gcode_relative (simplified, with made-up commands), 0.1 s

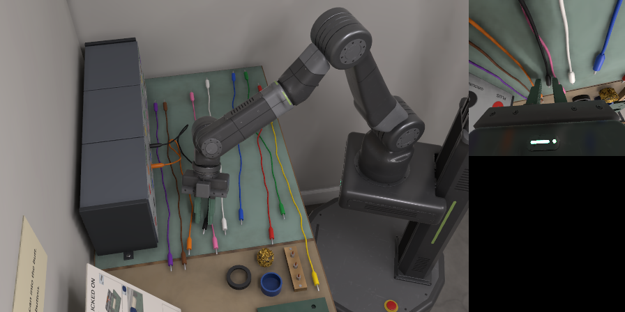R 509 381 21, -5 50 -87, -100 -8 0, 21. Base. Camera 263 1071 1130, 15 -63 -77, -97 -22 -1

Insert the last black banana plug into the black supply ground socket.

G91 G1 X0.5 Y0.2 Z-0.1
